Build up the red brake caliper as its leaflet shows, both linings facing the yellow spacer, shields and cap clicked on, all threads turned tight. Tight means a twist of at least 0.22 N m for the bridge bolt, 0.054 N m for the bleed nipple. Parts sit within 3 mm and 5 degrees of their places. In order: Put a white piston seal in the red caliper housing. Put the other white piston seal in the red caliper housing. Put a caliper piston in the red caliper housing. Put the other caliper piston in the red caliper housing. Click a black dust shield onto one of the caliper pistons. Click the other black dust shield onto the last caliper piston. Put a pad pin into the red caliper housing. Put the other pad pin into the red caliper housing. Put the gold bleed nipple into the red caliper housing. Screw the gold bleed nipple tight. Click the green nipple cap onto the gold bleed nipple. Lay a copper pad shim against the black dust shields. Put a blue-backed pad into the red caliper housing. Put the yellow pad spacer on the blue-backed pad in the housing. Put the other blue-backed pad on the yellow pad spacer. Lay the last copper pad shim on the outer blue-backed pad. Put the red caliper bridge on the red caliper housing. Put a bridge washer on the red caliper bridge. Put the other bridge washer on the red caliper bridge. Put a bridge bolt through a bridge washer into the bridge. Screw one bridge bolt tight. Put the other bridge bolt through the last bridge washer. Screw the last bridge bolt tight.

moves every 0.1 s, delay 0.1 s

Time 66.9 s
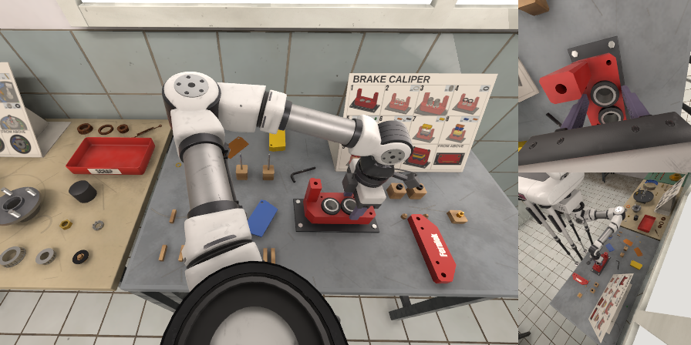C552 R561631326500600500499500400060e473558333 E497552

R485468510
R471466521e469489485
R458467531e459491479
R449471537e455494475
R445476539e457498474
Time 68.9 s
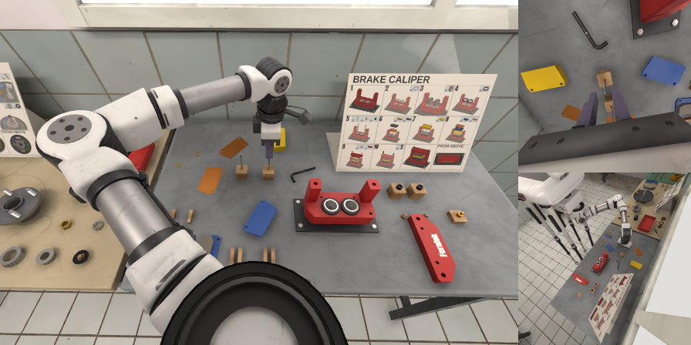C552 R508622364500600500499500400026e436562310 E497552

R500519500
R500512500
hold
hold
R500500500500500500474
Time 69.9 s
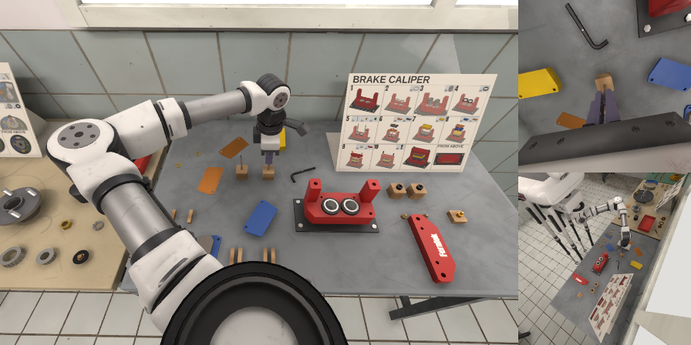C552 R508630364500600500499500400005e435565311 E497552

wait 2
R500491500
R500482500
R500476500
R501476500
R507478501
R516480501
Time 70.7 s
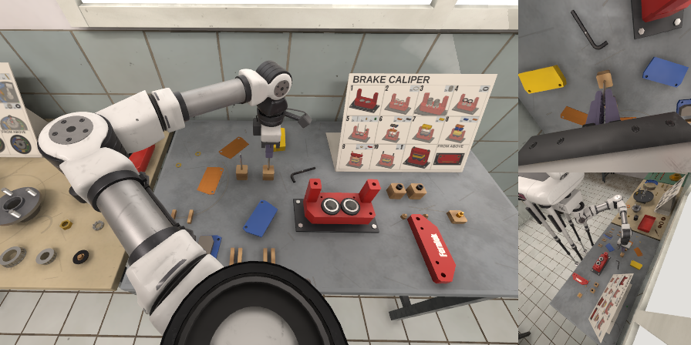C552 R508622364500600500499500400005e436561310 E497552

R535484502
R552487502
R560489498
R557491490
R546490475
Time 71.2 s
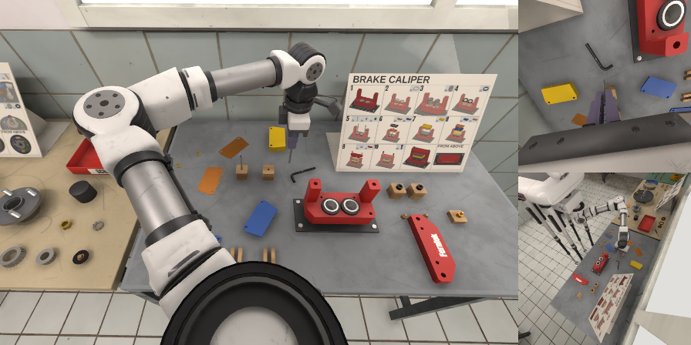C552 R527614364499600500498500400005e449556320 E497552

R533490460
R520491447
R513494440e496494496
R507501449
R504507464
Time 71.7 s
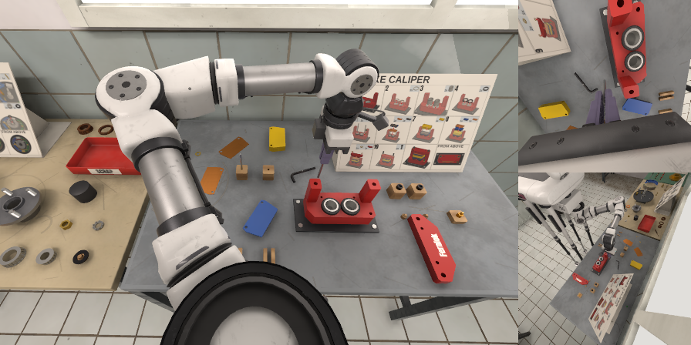C552 R543609344500600501498501400005e455551323 E497552

R501507482
R500503493
hold
hold
R500501500
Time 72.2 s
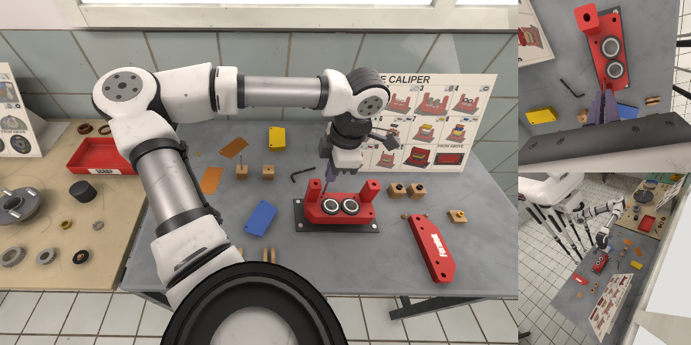C552 R544611334500600500499500400005e455551323 E497552

R500502500
R500504500
R500505500
R500506499
R500505500
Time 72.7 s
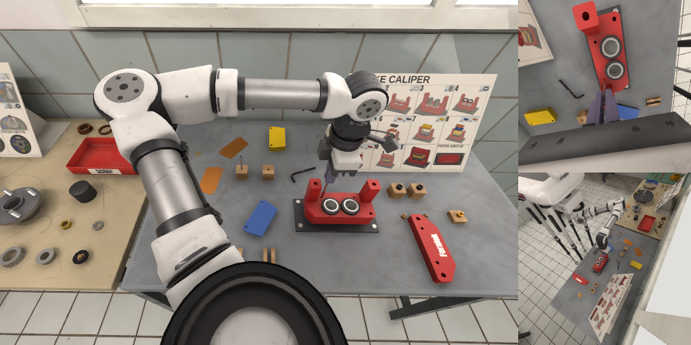C552 R544613334500600500498500400005e454552323 E497552

R500505500
R500505500
R500506500
R500506500
R500505500
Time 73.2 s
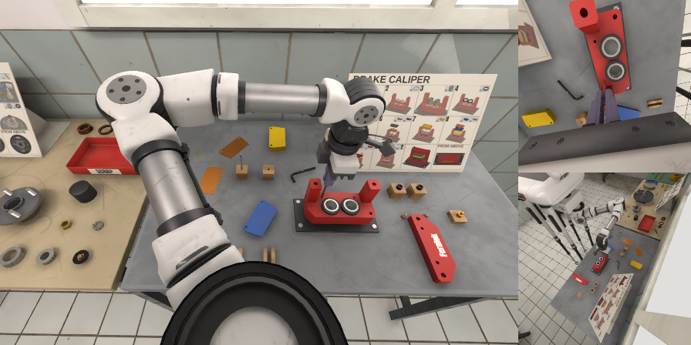C552 R544616334500600501499501400005e455553323 E497552

R500503500
hold
hold
hold
R500507499
R500514499500500499517
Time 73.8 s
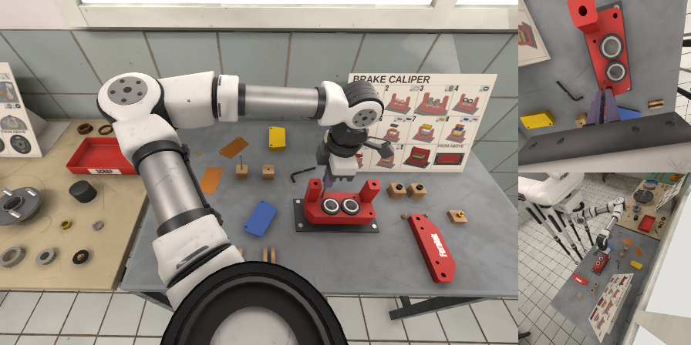C552 R544617334500600500499500400005e454554324 E497552

R500512499
hold
hold
R500500500
hold
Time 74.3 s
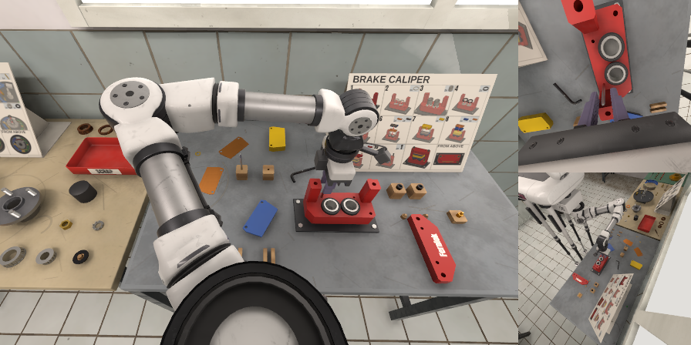C552 R544621333501600501498501400022e454556324 E497552

R500499500
R500492500
R500485500
R500482501
R499482501499500500504
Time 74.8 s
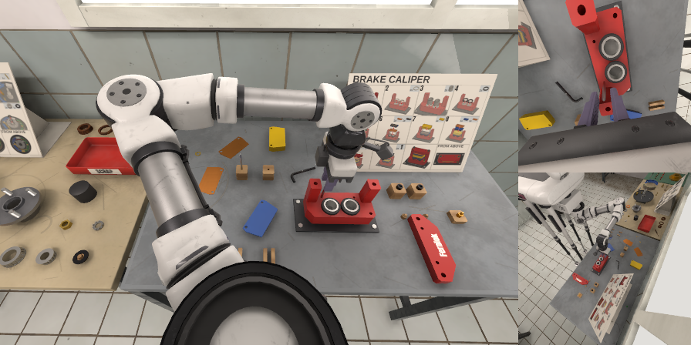C552 R544617333501600501498501400022e454554323 E497552

R494482503500502500500
R486484507500505500500
R470490516500514500500
R454496525500523500500
R443500531500532500500
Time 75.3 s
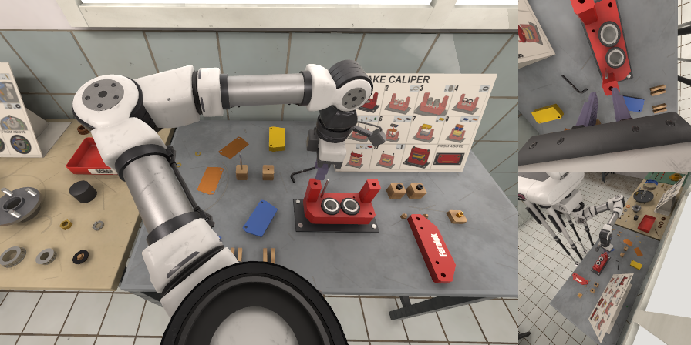C552 R535610338501600500485500401026e449552320 E497552

R440502532500537501500
R439503533501540501500
R440503532501540500500
R439503532500537500500
R442505531500532501500
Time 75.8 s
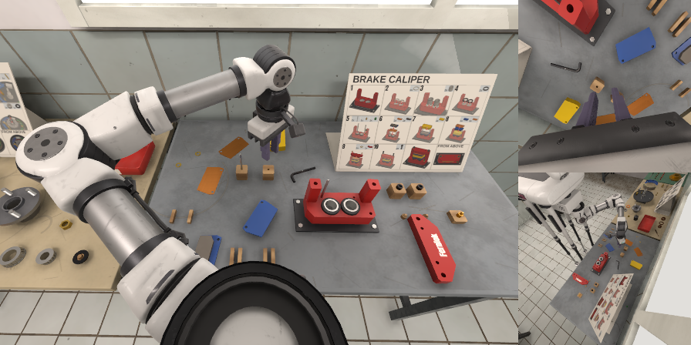C552 R505610354501600500428501430026e431562306 E497552

R453510526501521501500
R468514518501511501500
R483510509
hold
hold
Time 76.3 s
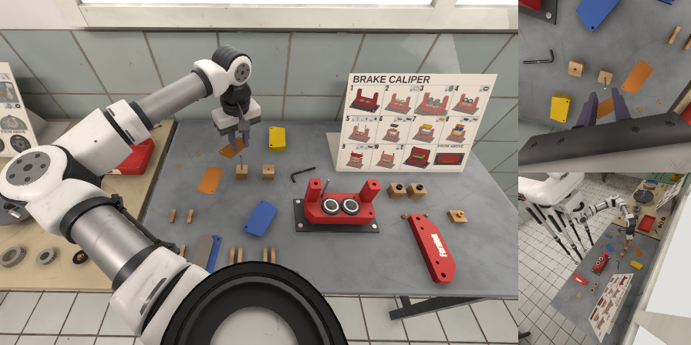C552 R487615364500600500413500451026e425567299 E497552

R501500500
R501502500500503500500
R500510501500515500500
R500518501500525500500
R499524501500521500500
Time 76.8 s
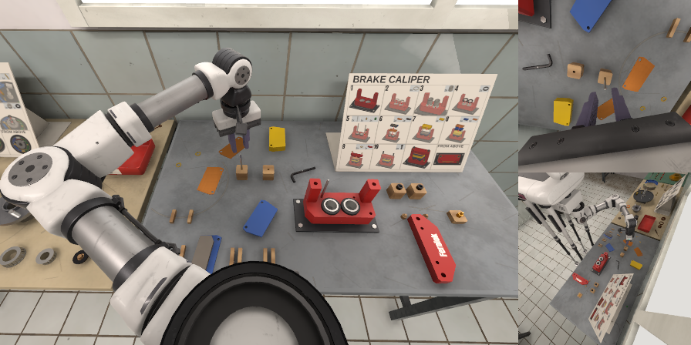C552 R487616364500600500409500458026e425568299 E497552

R500526500e499517500
R500525500
R500522500500500500474
R500514500
hold
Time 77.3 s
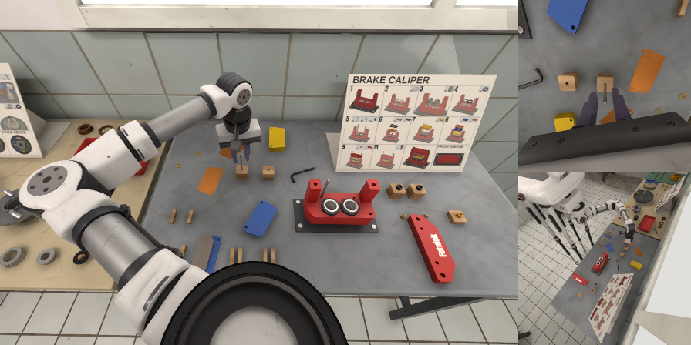C552 R487630364500600500403500476026e425576299 E497552

hold
hold
R500500500
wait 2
R500491500
R500482500
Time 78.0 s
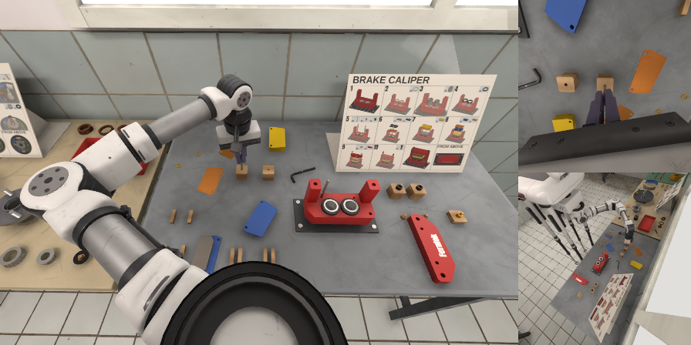C552 R487630364500600500403500476005e425576299 E497552

R500476500
R500476500
R501474500
R505472498500502500500
R520475492500509500500
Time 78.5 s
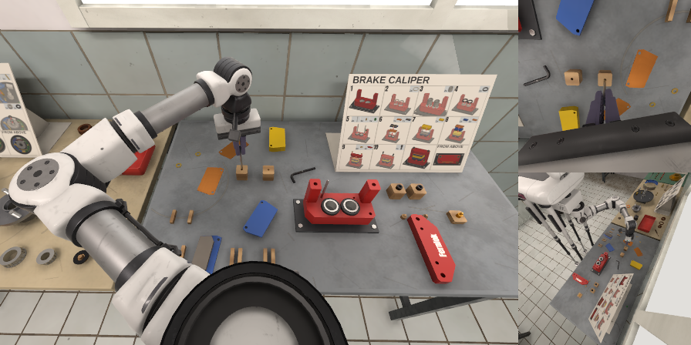C552 R487619364500600500403500476005e425571299 E497552

R537482486500517500500
R552489480500528501500
R559494477500536500500
R563496475500543500500
R563497475500546500500
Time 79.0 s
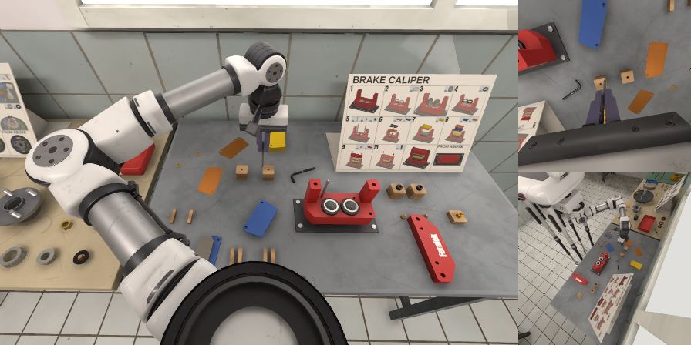C552 R506611357499600501401499512005e432566307 E497552

R563497476500548500500
R563497476499548499500e542506534
R563497476499547499500e547504533
R563498475500544500500e551501531
R563498475500539500500
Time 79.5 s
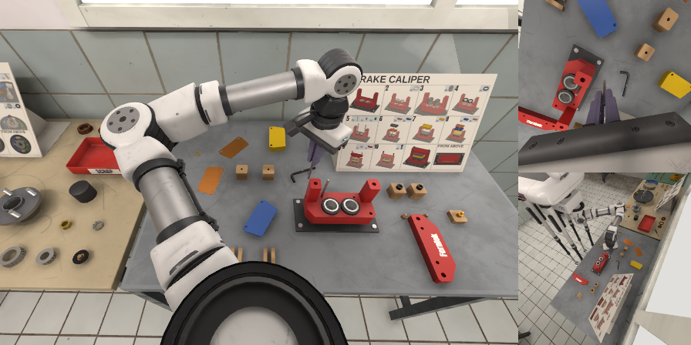C552 R538609344500600500442500582005e452566324 E497552

R560501476500533500500
R548506481500521499500
R533510487500510499500
R517508494
hold
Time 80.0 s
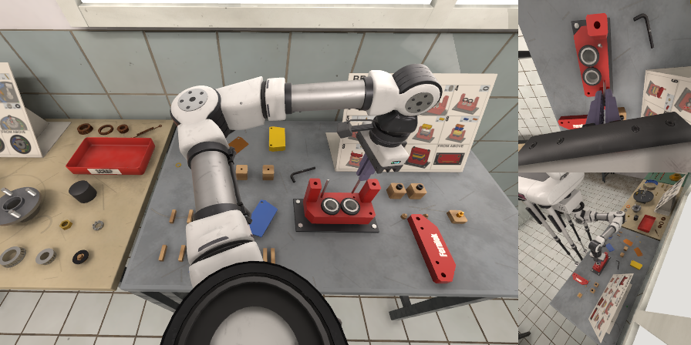C552 R564611334500600500487500599005e476566335 E497552

hold
hold
hold
R500501500
R500502500
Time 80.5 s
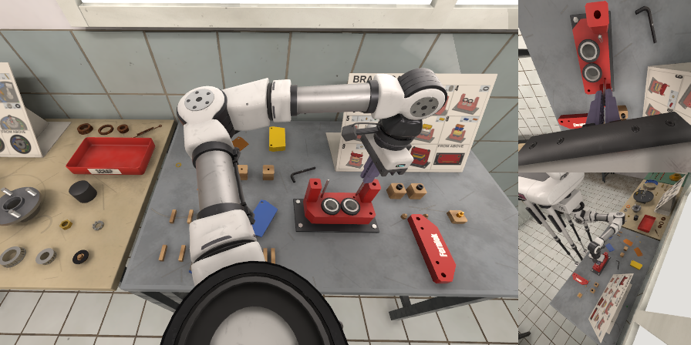C552 R566611333500600500487500599005e477566335 E497552

R500504500
R500505501
R500506501
R500505501
R500505500
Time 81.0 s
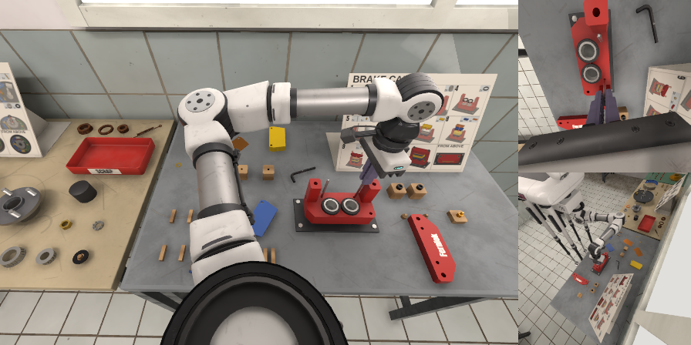C552 R566614334500600500487500599005e477567335 E497552

R500505500
R499505500
R500505500
R500505500
hold
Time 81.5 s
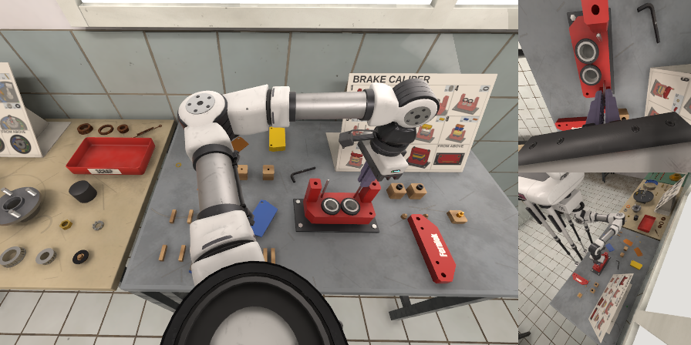C552 R566616334500600500487500599005e477569335 E497552

R500501500
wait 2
R500508500500501500500
R500514500500501501517
R500512500
R500505500500500500500
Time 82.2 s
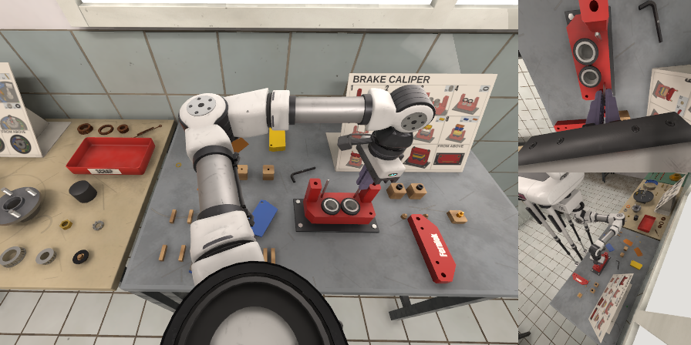C552 R566620334500600500488500599005e477570335 E497552

hold
hold
hold
R500498500
R500492500
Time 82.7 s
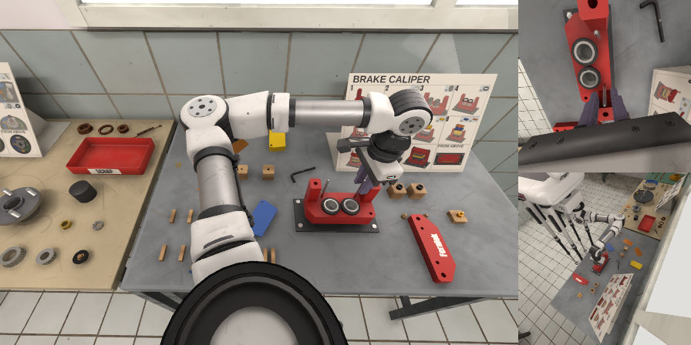C552 R566621334500600500488500599022e477571335 E497552

R500485500
R500480500
R499479500500499500503
R494481499500493500500
R487484499500483500500
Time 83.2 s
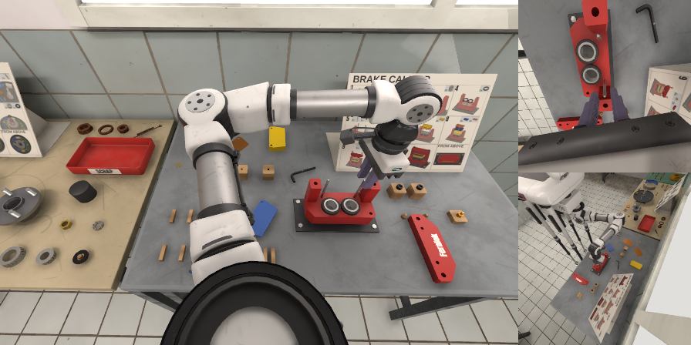C552 R566614333500600500488500599022e477567335 E497552

R479488499500469500500
R474491498500457500500
R472494497500450500500
R472495498500449500500
R472495498500452500500
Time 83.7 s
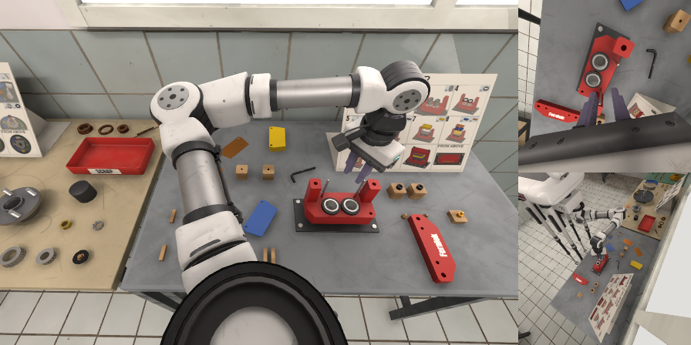C552 R556608333500600500436500577025e467562331 E497552

R473496498500459500500
R482498498500475500500
hold
R499500500
hold
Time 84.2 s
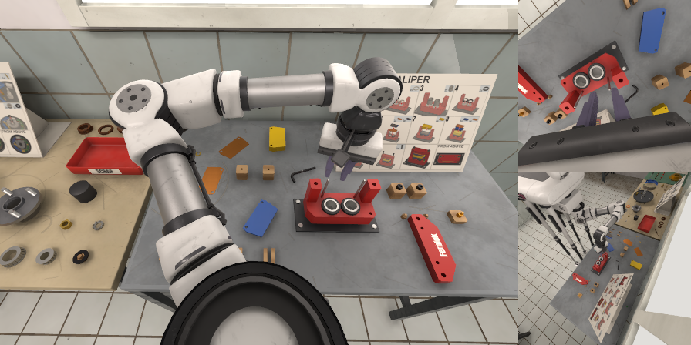C552 R545606332500600501405500530025e456558326 E497552

hold
B500498500
B500496500
R501500500 B499493500
B499490500
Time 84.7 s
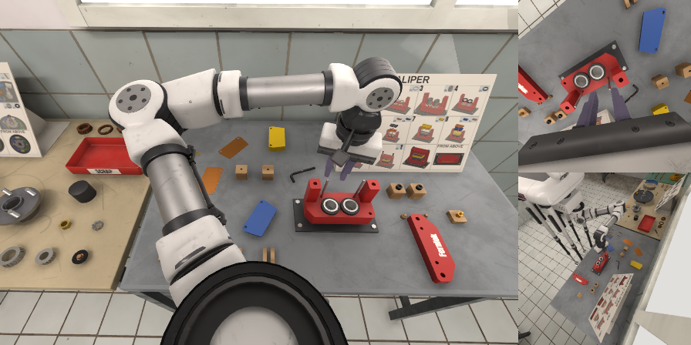C552 R545606332500600501405500530025e456558325 E497552

B499487500
B499484500
B499481500
B499478500
B499476500
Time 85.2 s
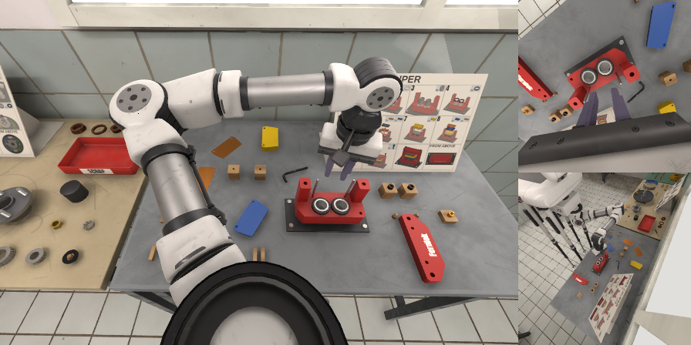C552 R545606332500600501405500530025e457558325 E497552

B499473500
B499471499
B498468499
B498466500
B498464500
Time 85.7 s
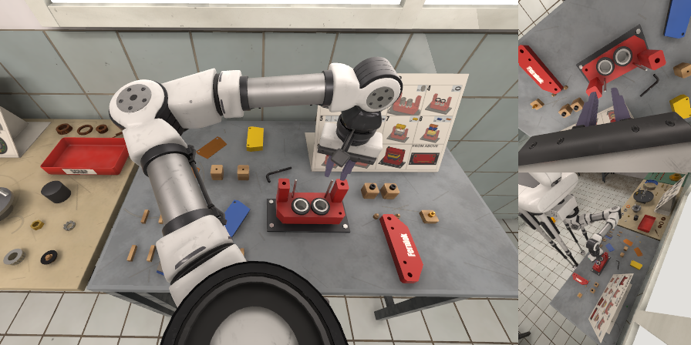C552 R545606332500600501405500530025e458558325 E497552

B498462500
B498460500
B498458500
B498457500
B497456499
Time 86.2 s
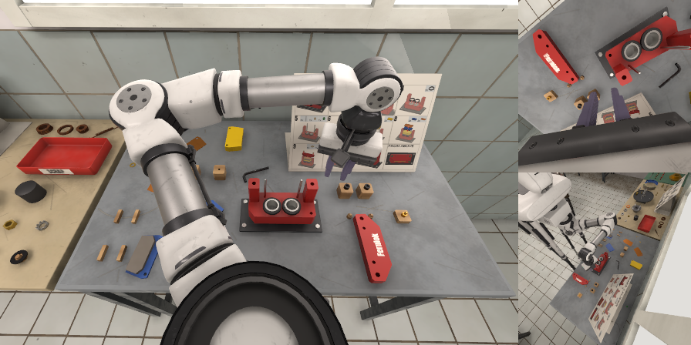C552 R545606332500600501405500530025e456558326 E497552

B497454500
B497453500
B498452500
B498452499
B497452499
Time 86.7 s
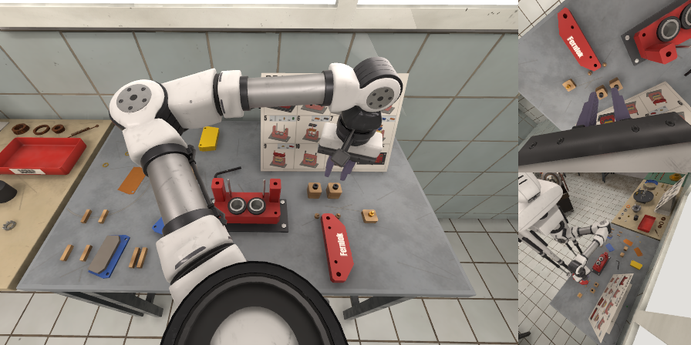C552 R545606332500600501405500530025e456558326 E497552

B497451500
B497451500
B498451500
B497452499
B497452500
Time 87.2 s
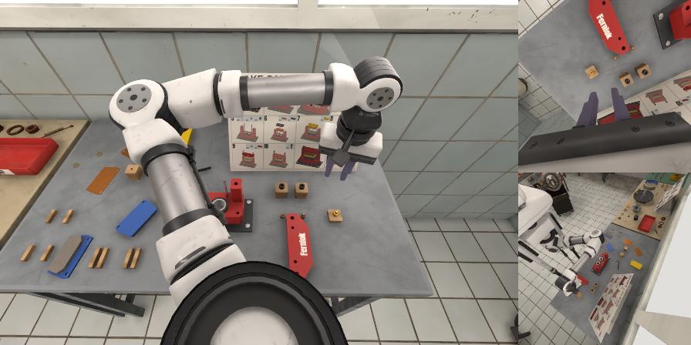C552 R545606332500600501405500530025e456558325 E497552

B497453500
B498453500
B498454499
B498455500
B498457500
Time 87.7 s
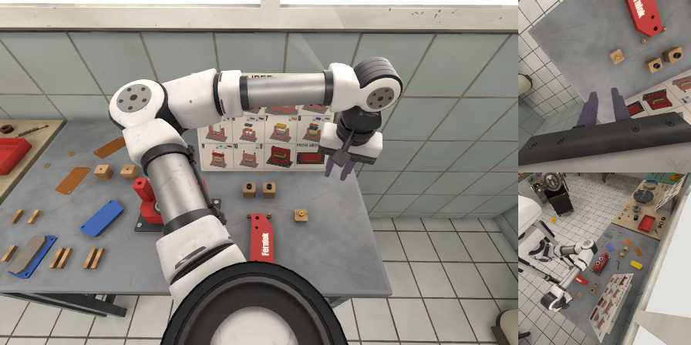C552 R545606332500600501405500530025e456558325 E497552

B498459500
B498461499
B498462500
B498464500
B498466500
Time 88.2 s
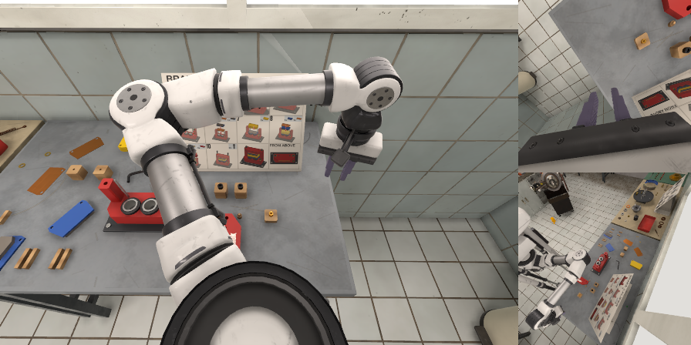C552 R545606332500600501405500530025e456558325 E497552

B498469499
B498471500
B498474500
B499476500
B499479500
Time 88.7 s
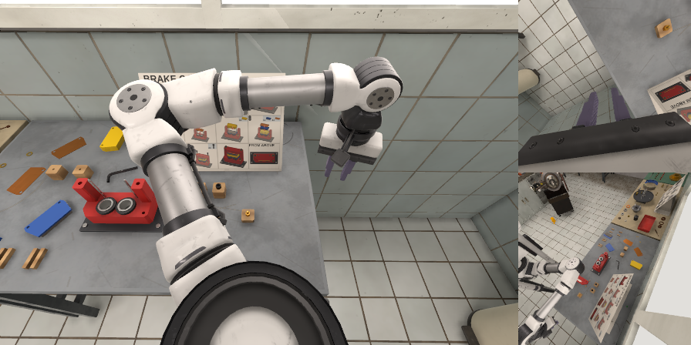C552 R545606332500600501405500530025e456558326 E497552

B499482500
B499485500
B499487500
B500490500
B500493500
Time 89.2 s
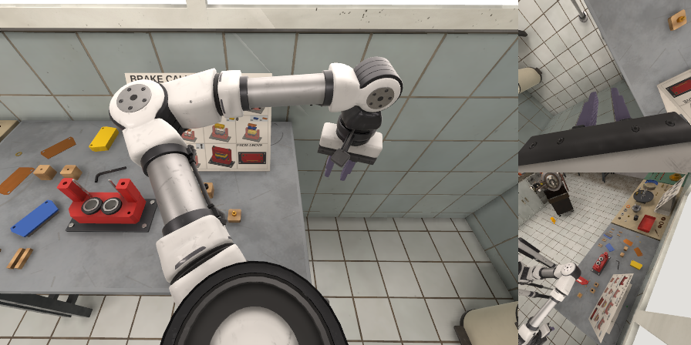C552 R545606332500600501405500530025e456558326 E497552

hold
hold
hold
R489504499500488500500
R477508498500475500500
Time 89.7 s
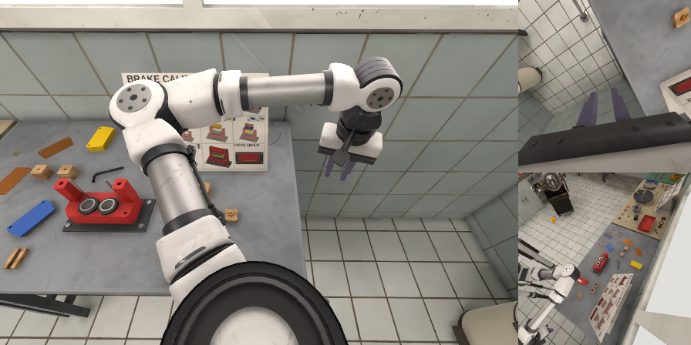C552 R545606332500600501405500530025e456558326 E497552

R468511498500463500500
R467512498500455500500
R469512498500451500500
R471510498500450499500
R472509497500450499500
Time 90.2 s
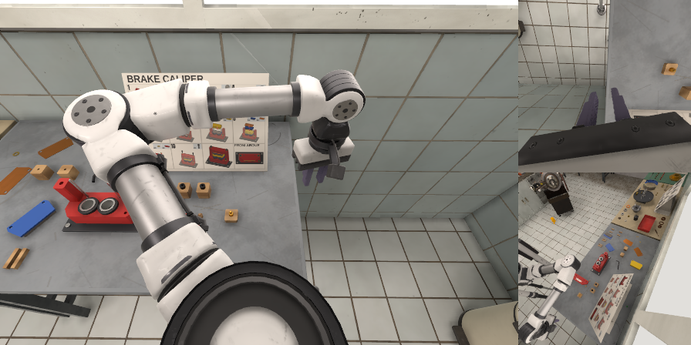C552 R531611331500600501406500467025e443557316 E497552

R473509497499450500500
R475509498499451500500
R476509498500451500500
R476509498500450500500
R476509498500450500500
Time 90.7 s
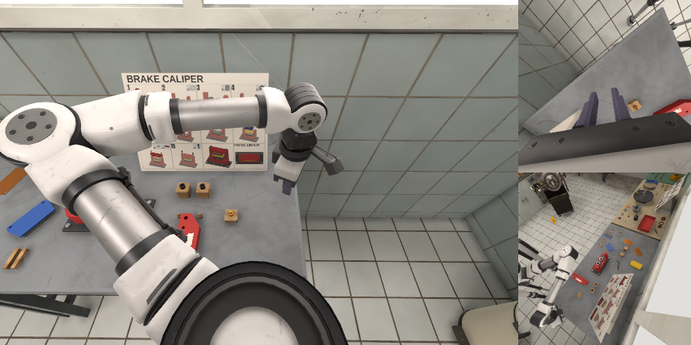C552 R518616330500600501465501406025e432553304 E497552

R475509498500450500500
R475508498500450500500
R474509498499450500500
R474509498500451500500
R472510498500451500500
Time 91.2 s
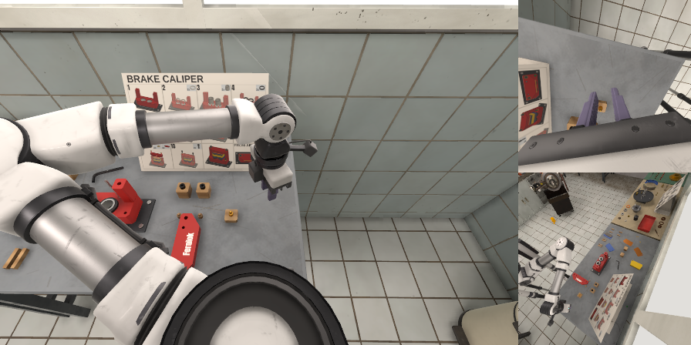C552 R505621329500600500550500414025e424549291 E497552

R471511498500450500500
R467513498500450500500e487499470
R465515497500453500500
R467520497500466500500
R473521498500480500500
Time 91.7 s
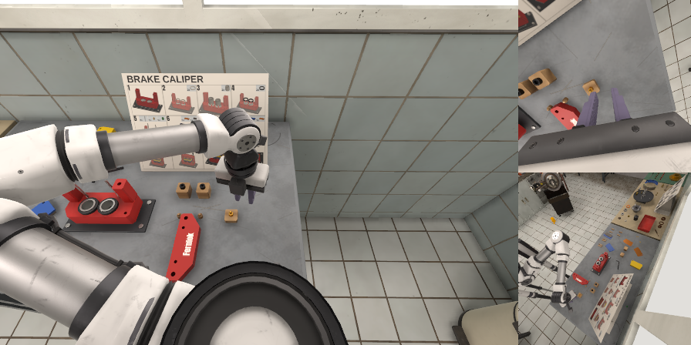C552 R490627327500600500598500482025e418548276 E497552

R484515499500492500500
hold
hold
hold
hold
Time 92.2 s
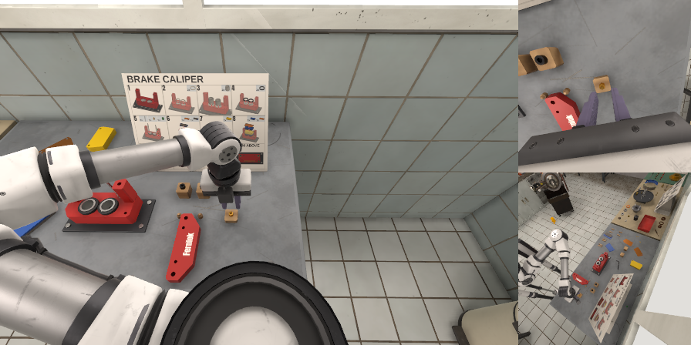C552 R482633327500600500600500500025e416550271 E497552

R497513500
R494526499500501500500
R495531499
R498525499
R500514500
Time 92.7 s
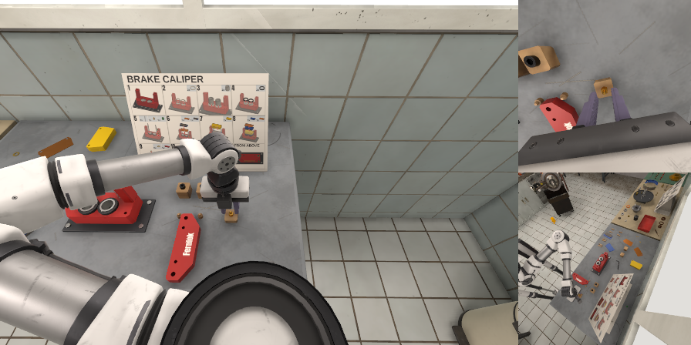C552 R481641326500600500600500499025e415554272 E497552

R500505500
hold
R500500499500500501475
R500500500
hold
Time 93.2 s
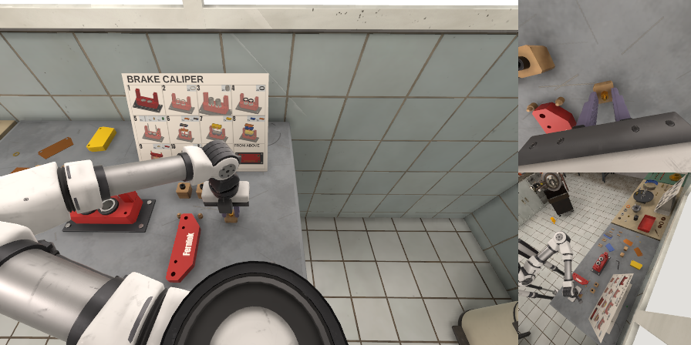C552 R481645326500600500600500499025e415556273 E497552

hold
hold
hold
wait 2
R500490500
R499480500
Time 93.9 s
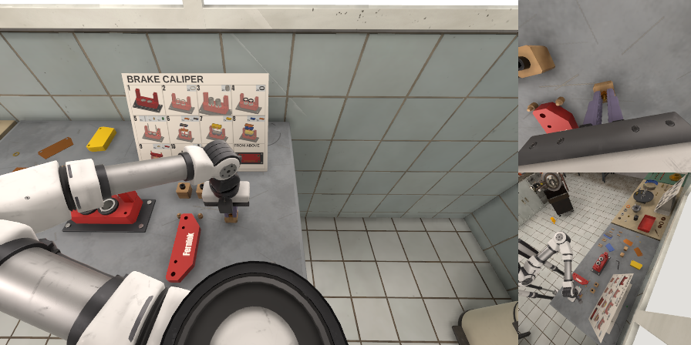C552 R481645326499600500600501499011e415556273 E497552

R494474500500496500500
R487474499500489499500
R473478498500475499500
R461484498500461500500
R456490498500452500500
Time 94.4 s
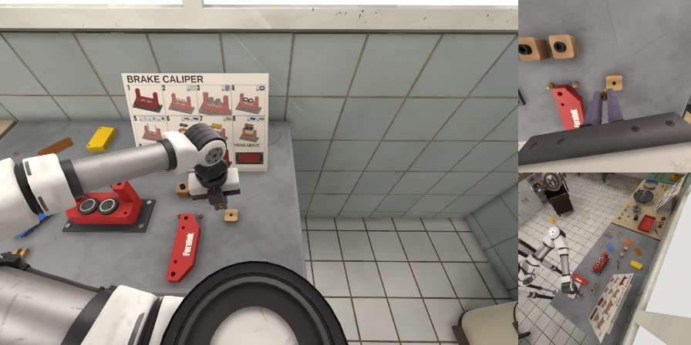C552 R473633326500600500597500523011e414549264 E497552

R458493498500450500500
R462495497500450500500e496509470
R463496498499450500500e495514475
R465497498499449500500e498506479
R465496498500449500500
